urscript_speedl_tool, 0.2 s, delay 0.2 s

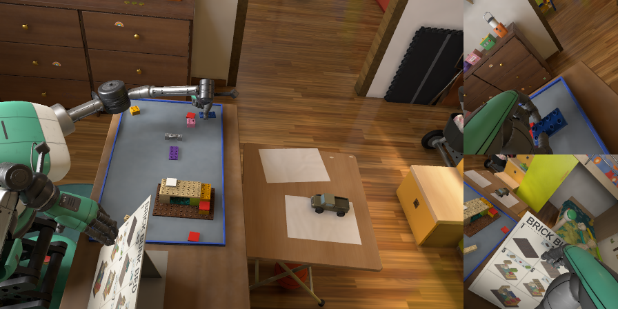R -240 789 504, 0 100 0, 100 0 3, 96, tips 15 -12 123, 21 106 124, 4 106 125, -13 107 122, -28 104 102. L 8 1000 1200, -1 100 0, 12 0 -99, 11, tips 18 -28 107, 18 -63 109, 7 -45 63, -10 -42 56, -22 -42 51. Base. Camera 1821, 8 71 70, 99 -11 0

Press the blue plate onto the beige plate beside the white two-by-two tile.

speedl(in_tool([0.000, 0.000, 0.000, 0.00, 0.00, 0.00]), a=5) # right
rq_move(0) # right
set_thumb([0.000, 0.000, 0.000]) # right
set_index([0.000, 0.000, 0.000]) # right
set_middle([0.000, 0.000, 0.000]) # right
set_ring([0.000, 0.000, 0.000]) # right
set_little([0.000, 0.000, 0.000]) # right
speedl(in_tool([-0.002, 0.081, -0.025, 0.02, 0.00, 0.70]), a=5) # left
rq_move(255) # left
set_thumb([0.000, 0.000, 0.000]) # left
set_index([0.000, 0.000, 0.000]) # left
set_middle([0.000, 0.000, 0.000]) # left
set_ring([0.000, 0.000, 0.000]) # left
set_little([0.000, 0.000, 0.000]) # left
set_base([0.000, 0.000, 0.00])
